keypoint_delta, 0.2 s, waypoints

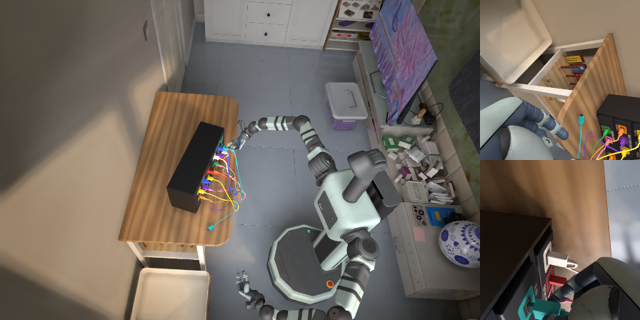R 6 1549 1106, -89 -3 -45, 6 98 -19, 2, tips 8 28 104, 13 49 106, 5 37 55, -8 36 49. L 86 1471 359, -25 -18 95, 52 -85 -2, 15, tips 12 -20 105, 13 -59 106, 6 -37 62, -8 -34 55. Base. Camera 1658, 5 83 55, 100 -5 0

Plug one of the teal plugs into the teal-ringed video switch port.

R497498501499505499499496500t503507499i501492498m500500500r500500500 L500500500502497500497504500t500500500m500500501r500500500 B500500500
